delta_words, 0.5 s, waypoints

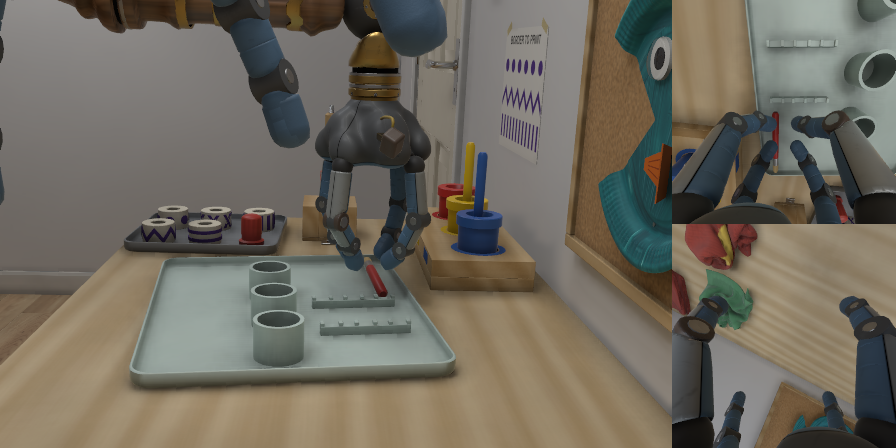R -71 26 297, 28 93 -24, 41 11 90, 195, tips 0 -110 179, 109 0 179, 0 109 179, -109 0 179. L 45 237 843, 0 100 0, -61 0 -79, 36, tips 0 28 179, 28 -1 179, 0 -28 179, -28 0 179. Base. Camera 296, 1 24 97, 100 -2 0

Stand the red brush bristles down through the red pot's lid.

R right 1t500500500i500500500m500500500r500500500 L right 8 down 37 away 8 cw 2t500500500i500500500m500500500r500500500 B500500500
